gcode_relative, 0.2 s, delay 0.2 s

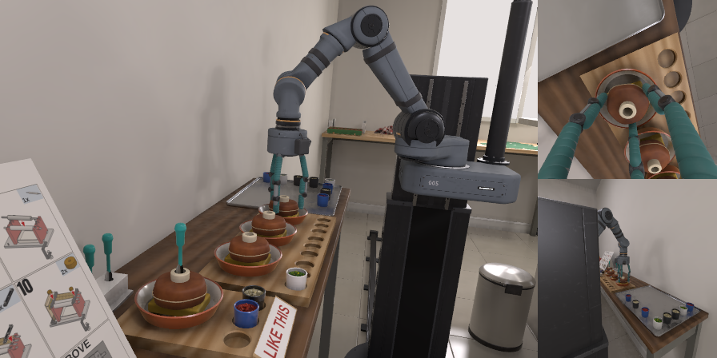R 301 -406 61, 0 1 -100, -35 94 1, 78. Base. Camera 1304 -192 359, -94 -24 -22, -26 96 5

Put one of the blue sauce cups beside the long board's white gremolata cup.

G91 G1 X-0.5 Y0.3 Z8.1 A0.0 B0.0 C0.0 S91.0
